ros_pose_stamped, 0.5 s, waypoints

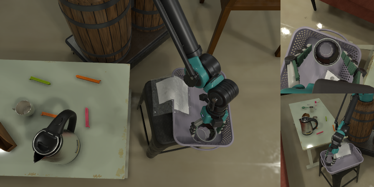R 326 878 587, 20 28 -94, 80 -60 0, 101. Camera 642 783 1448, -25 -24 -94, -73 69 2
pose: {position: {x: 0.3262, y: 0.8777, z: 0.5872}, orientation: {x: -0.881, y: -0.440, z: -0.155, w: 0.079}}
gripper: {position: 0.1006}

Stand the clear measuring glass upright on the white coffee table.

pose: {position: {x: 0.3276, y: 0.8801, z: 0.5792}, orientation: {x: -0.884, y: -0.434, z: -0.152, w: 0.082}}
